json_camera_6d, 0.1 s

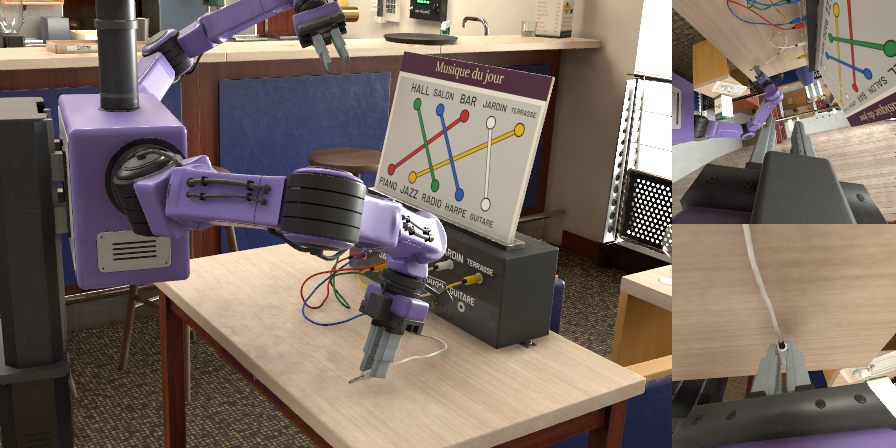R 60 223 1317, -31 95 5, 65 25 -72, 13. L 2 -314 1624, 35 81 -47, 93 -35 10, 24. Base. Camera 644, 3 -95 -30
{"right": {"position": [0.060, 0.223, 1.317], "rotation": [0.695, 0.193, 0.692, 0.648, 0.247, -0.720], "gripper": 0.013}, "left": {"position": [0.002, -0.314, 1.624], "rotation": [0.083, 0.473, 0.877, 0.933, -0.346, 0.098], "gripper": 0.024}, "base": [0.000, 0.000, 0.000]}

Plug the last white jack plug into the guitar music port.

{"right": {"position": [0.041, 0.169, 1.303], "rotation": [0.411, 0.126, 0.903, 0.890, 0.159, -0.427], "gripper": 0.000}, "left": {"position": [0.001, -0.315, 1.625], "rotation": [0.084, 0.473, 0.877, 0.933, -0.347, 0.098], "gripper": 0.024}, "base": [0.000, 0.000, 0.000]}
